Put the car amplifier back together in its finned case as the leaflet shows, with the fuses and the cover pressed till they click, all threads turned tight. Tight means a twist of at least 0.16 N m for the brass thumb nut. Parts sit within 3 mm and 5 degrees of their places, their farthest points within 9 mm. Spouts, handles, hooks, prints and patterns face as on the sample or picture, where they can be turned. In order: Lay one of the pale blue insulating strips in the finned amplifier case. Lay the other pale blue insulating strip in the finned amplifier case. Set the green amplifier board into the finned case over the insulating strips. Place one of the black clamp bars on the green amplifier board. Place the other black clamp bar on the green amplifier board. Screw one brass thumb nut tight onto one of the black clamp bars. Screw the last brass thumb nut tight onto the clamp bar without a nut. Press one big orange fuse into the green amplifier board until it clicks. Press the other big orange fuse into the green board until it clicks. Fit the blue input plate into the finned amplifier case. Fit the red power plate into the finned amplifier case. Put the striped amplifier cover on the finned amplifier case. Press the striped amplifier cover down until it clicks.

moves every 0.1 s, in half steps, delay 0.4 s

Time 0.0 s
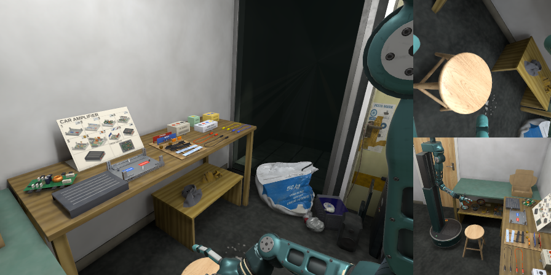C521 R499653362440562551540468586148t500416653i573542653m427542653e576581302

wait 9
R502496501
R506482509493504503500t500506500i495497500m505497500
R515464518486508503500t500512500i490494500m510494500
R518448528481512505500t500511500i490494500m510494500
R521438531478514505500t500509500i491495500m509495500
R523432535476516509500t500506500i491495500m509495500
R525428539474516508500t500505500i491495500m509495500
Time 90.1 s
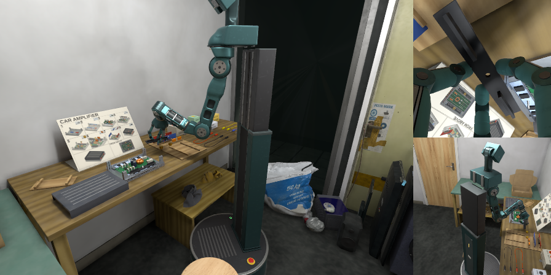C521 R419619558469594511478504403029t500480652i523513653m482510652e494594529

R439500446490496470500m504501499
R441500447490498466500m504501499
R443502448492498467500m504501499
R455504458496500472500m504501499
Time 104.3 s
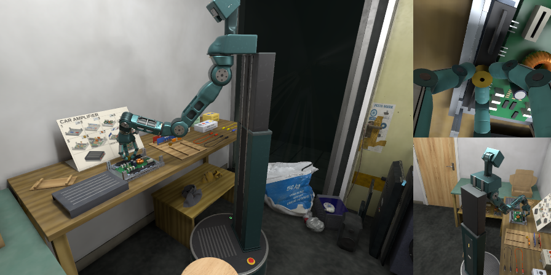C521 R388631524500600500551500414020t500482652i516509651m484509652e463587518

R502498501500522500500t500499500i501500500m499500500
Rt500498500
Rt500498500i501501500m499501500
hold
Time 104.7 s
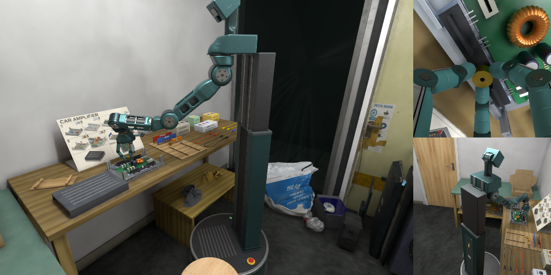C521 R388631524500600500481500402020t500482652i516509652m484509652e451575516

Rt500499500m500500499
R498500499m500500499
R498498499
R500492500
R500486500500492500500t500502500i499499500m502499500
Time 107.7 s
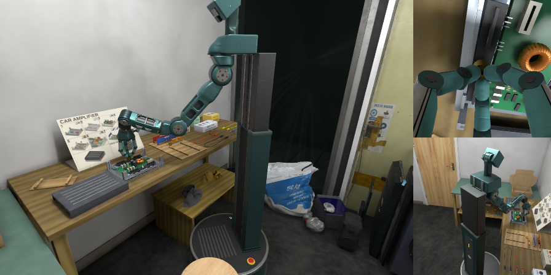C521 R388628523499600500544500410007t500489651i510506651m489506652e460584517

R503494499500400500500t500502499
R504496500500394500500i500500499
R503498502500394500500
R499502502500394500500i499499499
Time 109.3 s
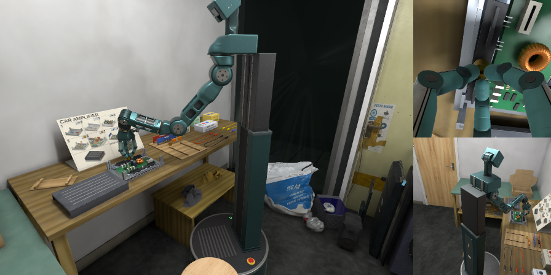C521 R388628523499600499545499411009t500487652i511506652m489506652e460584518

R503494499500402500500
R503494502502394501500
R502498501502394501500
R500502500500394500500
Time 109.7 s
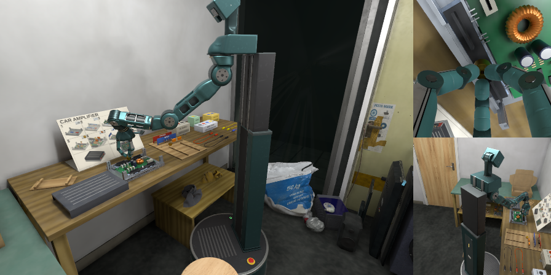C521 R388628524500600500493500400009t500487652i511506652m489506652e452576516

R499506502500394500500
R501508503502408501500
R501508503502482501500
R503510502500562500500
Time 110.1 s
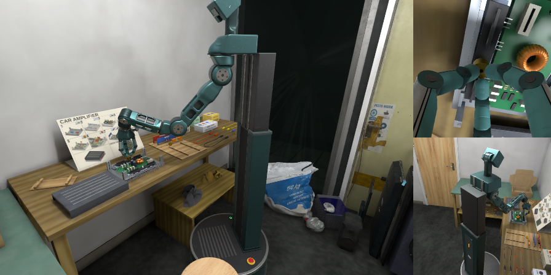C521 R388627523500600500564500424009t500487652i511507653m489506653e463586518

R503512499498600499500
R500510500499608497500m499500500
R500510500501610498500
R500510500501610498500
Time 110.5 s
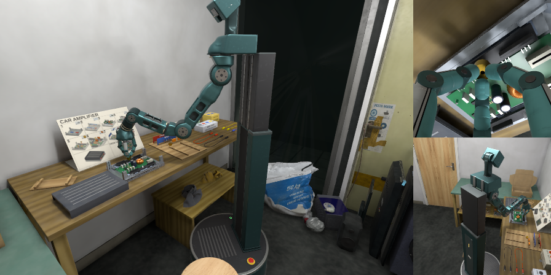C521 R388628524500600500594500466009t500487652i511507653m489506653e467590522

R500504500501612498500
R499500502504596498500
R499496502504520498500m499501501
R500494500501440498500
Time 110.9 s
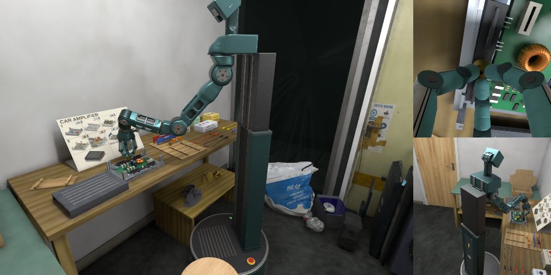C521 R388628523500600499545499411008t500487652i511506652m490506652e460584518

R503494499500402500500
R503494502502396501500
R503498502502394501500
R500502500500392500500
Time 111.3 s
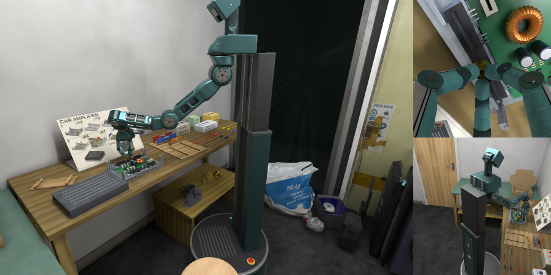C521 R388628523500600500494500400009t500487652i511506652m489506652e452576516

R499506502500394500500
R501508503500408500500
R501510503499484502500
R502510501500564500500
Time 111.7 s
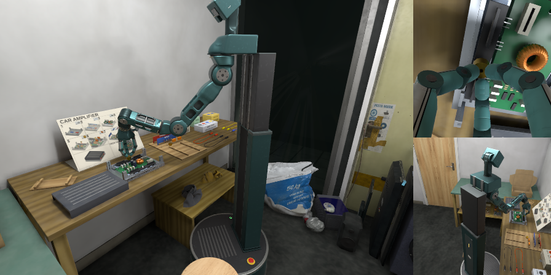C521 R388627523500600500564500424010t500487652i511507653m488507653e463586518

R503510499501600498500m501500500
R500510500501608498500
R500510500501610498500
R499510502501610498500
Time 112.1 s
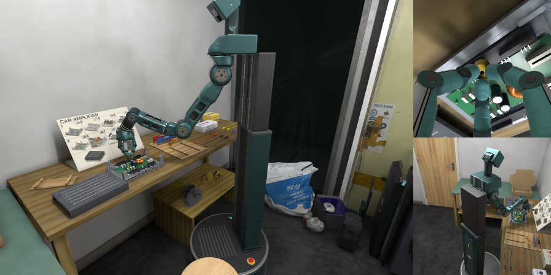C521 R388628524500600500594500466010t500487652i511506653m488507653e467590522

R499506502501610498500
R499500502504596498500
R501496503504522498500
R502494501501440498500
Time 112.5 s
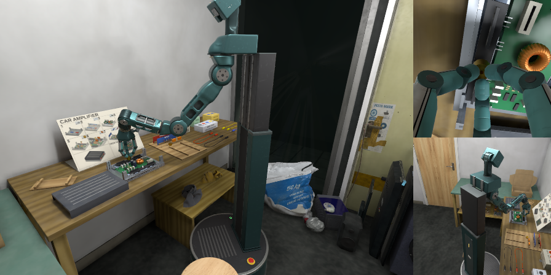C521 R388628523499600499545499411009t500487652i511506652m489506652e460584518

R503494499500402500500
R504494500502394501500
R503498502502394501500
R499502502500394500500
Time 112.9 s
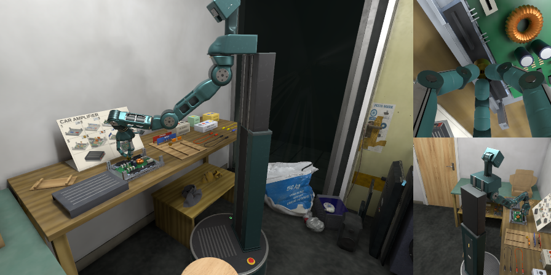C521 R388628524500600500501500400009t500487652i511507653m489506653e454579516

R499506502500394500500
R501508503500402500500
R501504503499438502500
R502502501499478502500
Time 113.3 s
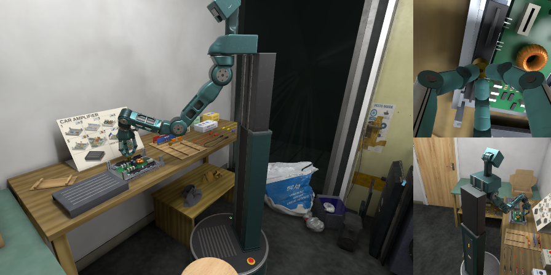C521 R388627523500600500564500423009t500487652i512507653m489506653e463586518

R501502498
hold
Ri499500500
hold
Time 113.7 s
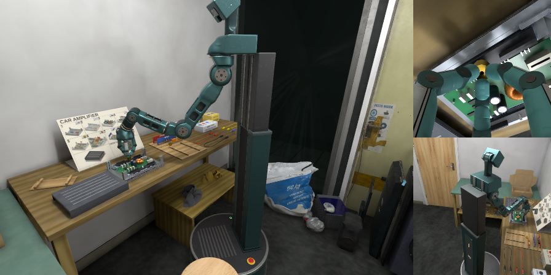C521 R388628524500600500598500479009t500487652i512507653m489506653e468591523

R500504500501524498500
R500508500501566498500i499499499
R500510500500596500500m499501500
R500510500500606500500
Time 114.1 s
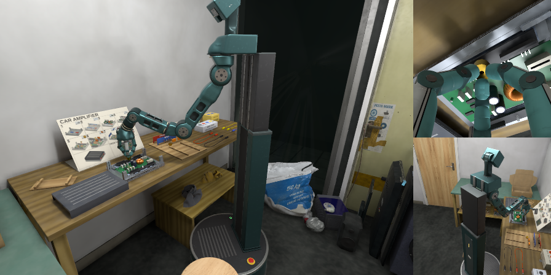C521 R388628524500600500598500481009t500487652i512507653m489506652e468591523

R499508502501608498500
R499508502501610498500m498501502
R499506502501610498500m497502502
R499500502501608498500
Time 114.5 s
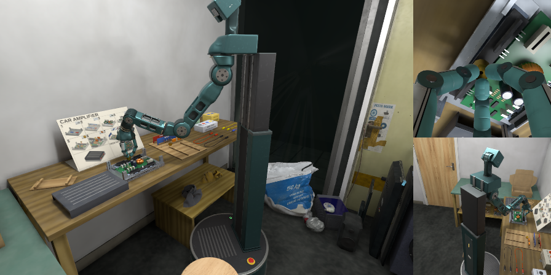C521 R388628523500600499576500435008t500487652i511507653m490506651e466589520

R501496503504560498500
R499494502503474499500m497502502
R500494500500414500500m499501501
R504494500500396500500m501500500
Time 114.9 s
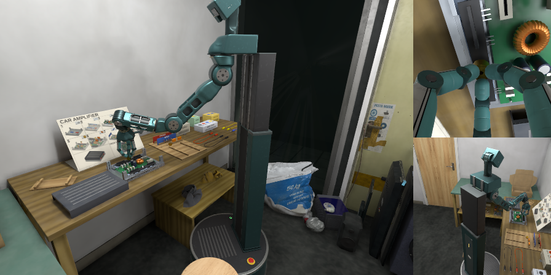C521 R388628523499600499495499400009t500487652i511507652m490506651e453577516

R503496502500394500500
R499500502500394500500
R499504502500394500500
R499508502502392501500
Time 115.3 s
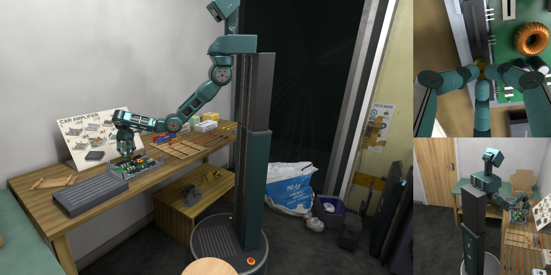C521 R388627523500600499529499404010t500487652i511506652m487507653e456580516

R501508503501440503500
R502508501499528502500
R503510499498586499500m501499499
R501508498501606498500i501501501m502499499
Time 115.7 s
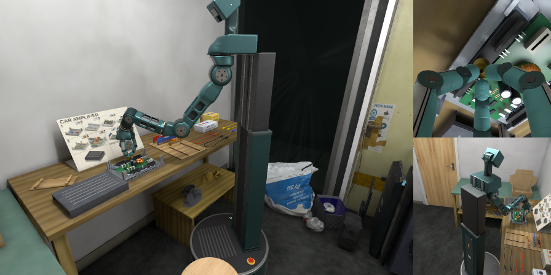C521 R388627523501600500589499455010t500487652i511506652m488507653e465589521

R498508499501610498500
R498508499501610498500i502501502
R500506500501610498500i502501502m502499499
R500502500501608498500m503498499
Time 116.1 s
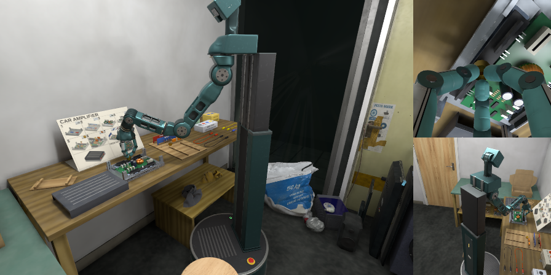C521 R388628524500600499576500435009t500487652i510506651m488507653e466589521

R500498500i503502502
R500494500501476498500i503502502
R502492501501416498500
R503494502502396501500m500500499
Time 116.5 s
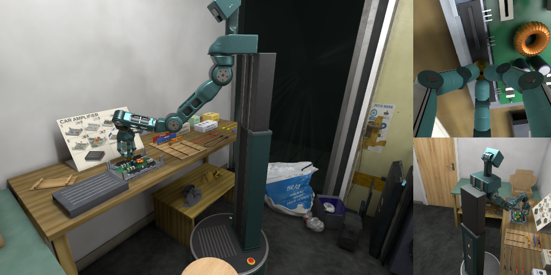C521 R388628523499600499506499400009t500487652i510506651m488507653e456580516

R502498501502392501500i499500499m499501500
R502500501500394500500
R500502500500394500500i499499499
R499508502500394500500
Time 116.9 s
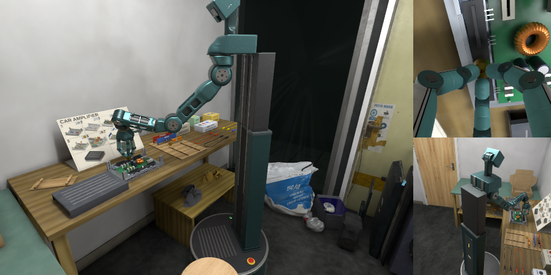C521 R388627523501600499529499404009t500487652i512507653m490506652e456580516

R501510503499442502500
R502510501499526502500
R503510499500586500500
R501510498501606498500
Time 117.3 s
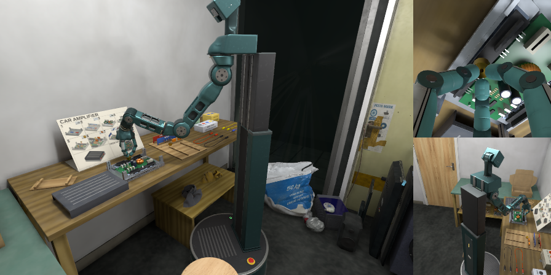C521 R388628523501600500593499464009t500487652i511507652m489506652e467590522

R498508499501610498500
R500508500501610498500i501501501m499501501
R500506500501610498500
R500502500501610498500i501501502
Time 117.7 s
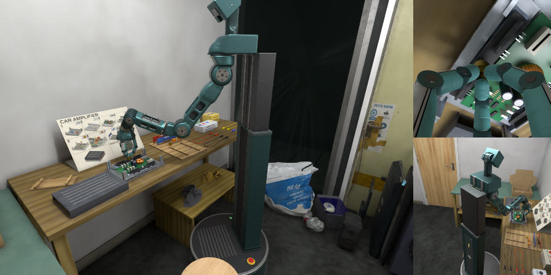C521 R388628524499600499576500435008t500487652i510506652m490506652e466589520

R500498500501562498500m499501502
R500494500503476499500
R500494500501416498500
R502494501500398500500m500500499
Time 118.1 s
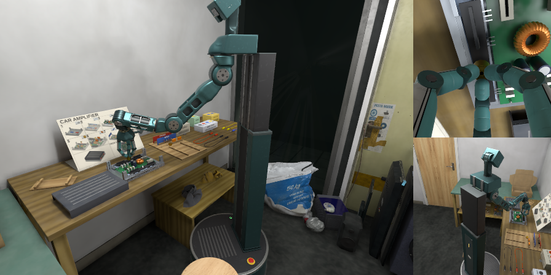C521 R388628523499600499506499400008t500487652i510506652m490506652e456580516

R503496502502394501500i500500499
R503500502502394501500
R501504503500394500500
R499508502500394500500
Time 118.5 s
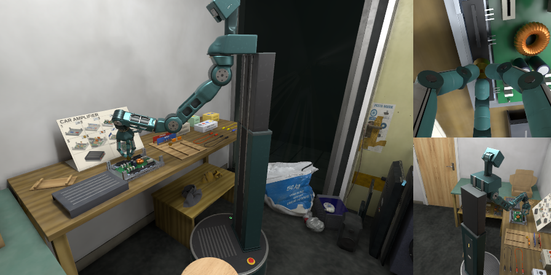C521 R388627523500600499530499404010t500487652i512507653m488507654e456580516

R499508502502442501500
R502510501500528500500
R503510499498586499500
R501510498500604500500
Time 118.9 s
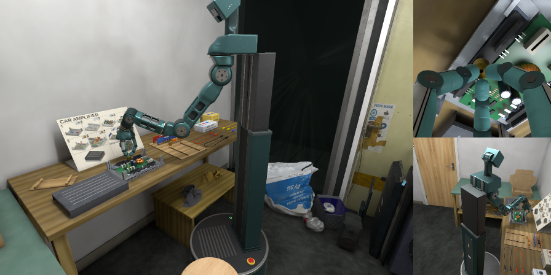C521 R388627523500600500589499455010t500487652i511507652m489507652e466589521

R498510499501608498500m500500501
R498508499501610498500
R500506500501610498500i500500501
R500502500501610498500
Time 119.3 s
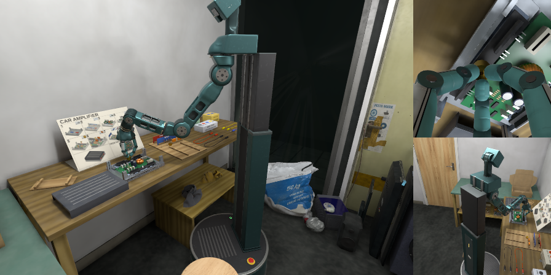C521 R388628524500600499576500435009t500487652i511506652m489506652e466589520

R500498500501562498500
R502494501503478499500i501500501
R502494501503416499500
R503494499501396498500
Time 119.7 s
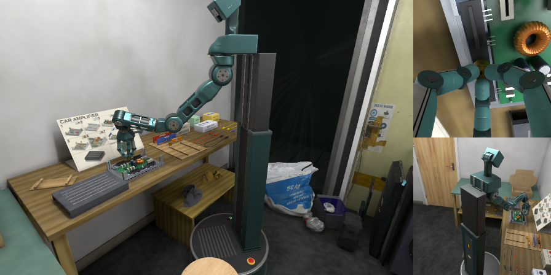C521 R388628523499600499507499400008t500487652i511506652m490506652e456580516

R502496501500394500500
R501500503500394500500
R501504503500394500500
R501508503500394500500
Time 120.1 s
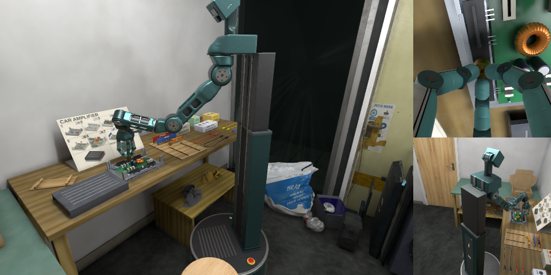C521 R388627523500600500529500404009t500487652i511507653m489506653e456580516

R501508503501442503500
R500508500501526503500
R501510498500586500500
R501510498499606497500
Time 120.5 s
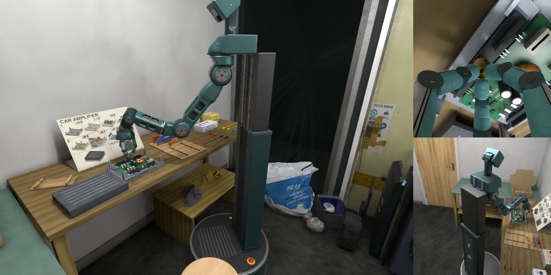C521 R388627523501600500589499455009t500487652i511507653m489506653e465589520

R501510498499610497500
R501510498501610498500
R500508500501610498500
R498504499501610498500
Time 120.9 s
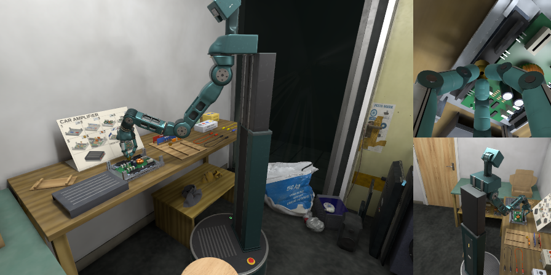C521 R388628524499600500576500435009t500487652i511506652m489506653e466589520

R500500500501586498500
R500500500503542499500
hold
R502500501501502498500
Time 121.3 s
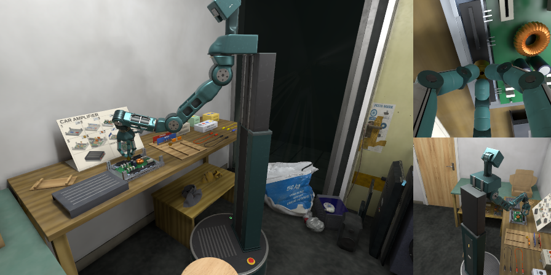C521 R388628524499600499506499400009t500487652i511506652m489506652e456580517

hold
hold
R498498499500456500500
R498494499500412500500
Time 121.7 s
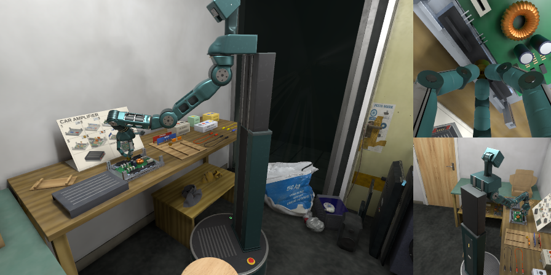C521 R388628523499600500478500402009t500487652i511506652m489506653e450573516

R502494501500396500500
R502496501500394500500
R503500502502392501500
R502502501502394501500
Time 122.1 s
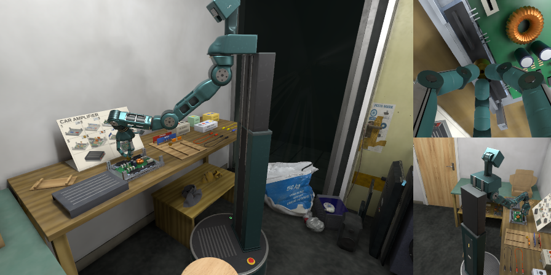C521 R388628523500600499500499400009t500487652i511506653m489506653e451575516

R502506501500394500500
R500508500500408500500
R501510503499482502500
R501510503500562500500
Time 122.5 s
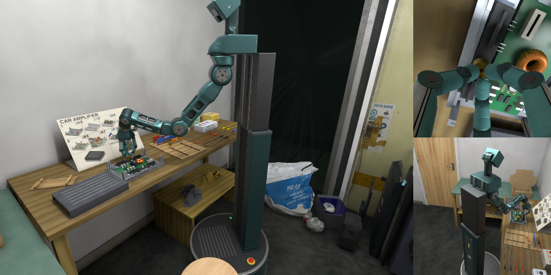C521 R388627523500600500572500430009t500487652i511506653m489506653e462586518

R500510500500600500500
R500510500501610498500
R500510500501610498500
R500510500501610498500
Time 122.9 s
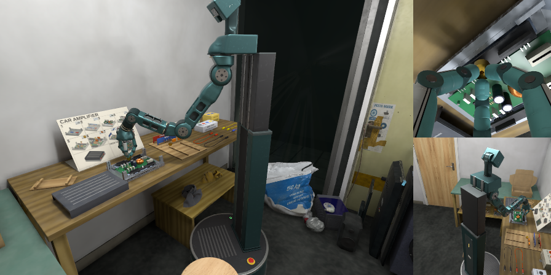C521 R388628524500600500592500460009t500487652i511506652m489507653e468590522

R500506500501612498500
R499500502501596498500
R501496503501520498500
R502494501503440499500
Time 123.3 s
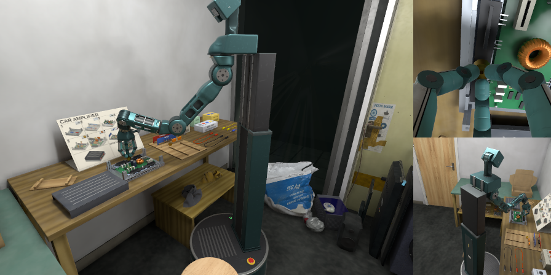C521 R388628523499600499536499407009t500487652i511506652m489506652e460584517

R503494499503402499500
R504496500502394501500
R502498501500394500500
R499502502500394500500
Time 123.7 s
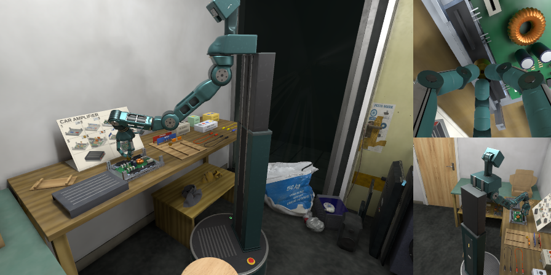C521 R388628523500600499501499400009t500487652i511506653m489506653e452576516

R498506503500394500500
R501508503502410501500
R502508501502484501500
R503510499500562500500
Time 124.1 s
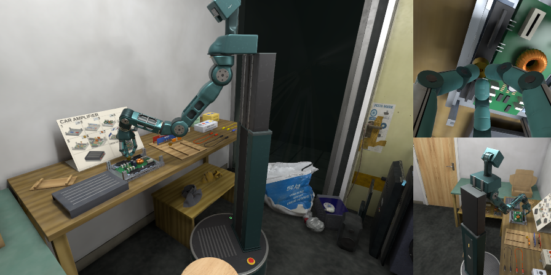C521 R388627523500600500572499431009t500487652i511506653m489506653e463586518

R503510499498600499500
R500510500499608497500
R500510500501610498500
R500508500501610498500
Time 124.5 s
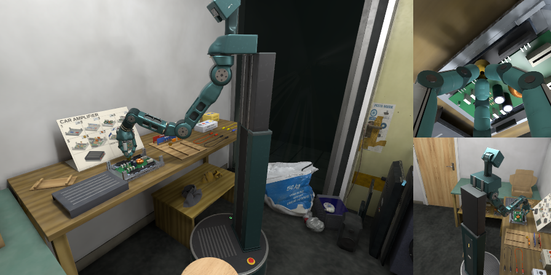C521 R388628524499600500587500451009t500487652i511506652m489506652e466589521

R500506500501610498500
R500500500504596498500
R500496500504522498500
R500494500501440498500i502501500m499501500
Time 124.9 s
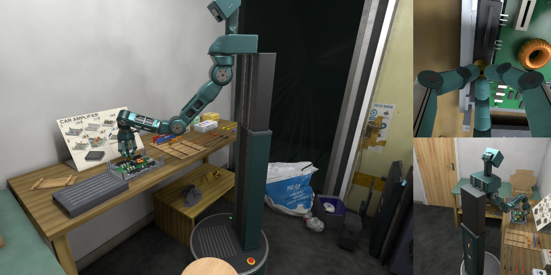C521 R388628523499600499536499407008t500487652i510506652m489506652e460584518

R502494501500402500500i501500500
R503494502502396501500
R503498502502394501500
R502502501500394500500
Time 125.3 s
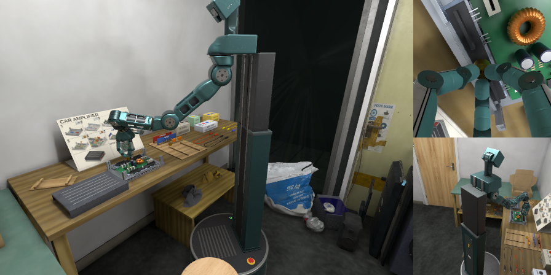C521 R388628523500600499510499401009t500487652i511506653m489506653e454579516

R501506503500394500500
R499508502500408500500
R501510503500482500500
R502510501500562500500
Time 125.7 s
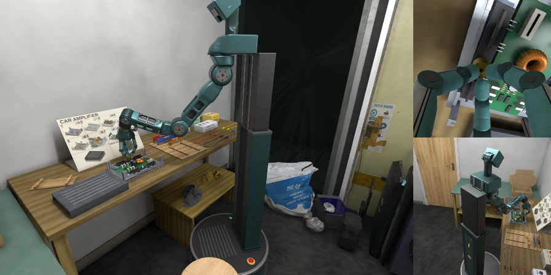C521 R388627523500600500572500430010t500487652i512507653m489507652e463586518

R501510498500600500500m501500500
R501510498500608500500
R500510500501610498500
R500508500501610498500
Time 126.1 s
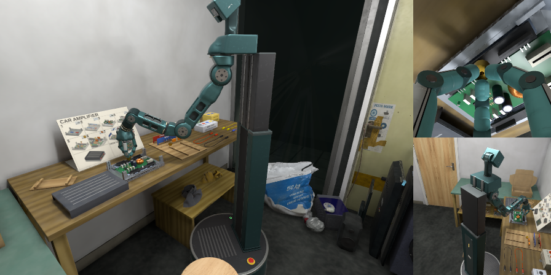C521 R388628524500600500591500459009t500487652i511506652m488507652e467590522

R500504500501610498500m501500501
R500500500501596498500
R500496500502522497500i501500501
R502494501503440499500i501500501
